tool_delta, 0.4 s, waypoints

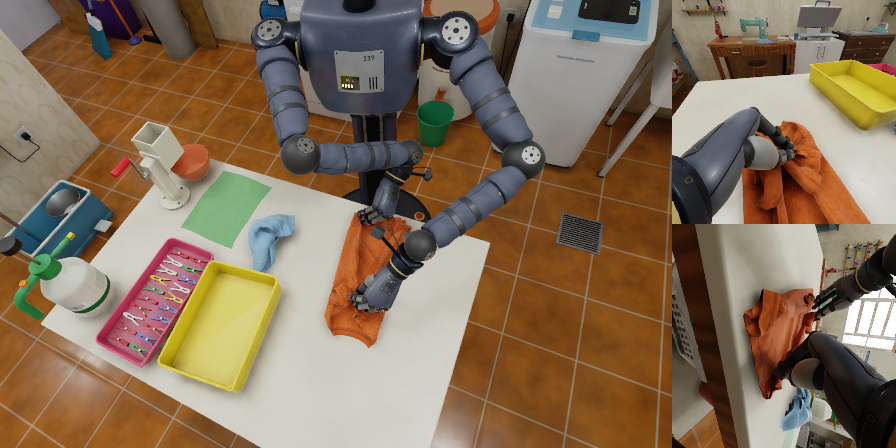R -25 969 624, -71 71 3, 3 6 -100, 0, tips 12 52 122, 22 47 125, 1 53 127, -13 47 122, -27 49 109. L -67 945 373, -60 79 16, 34 6 94, 0, tips 15 -39 126, 21 -51 126, 8 -50 126, -12 -47 121, -27 -49 109. Base. Camera 1879, -10 84 53, 99 12 0

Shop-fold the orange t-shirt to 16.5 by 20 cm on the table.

R500500500500500500507t503481502i500517502m502509498r500517500l499519500 L500500500500500500508t500507498i499488499m496487499r500482501l499484501 B500500500
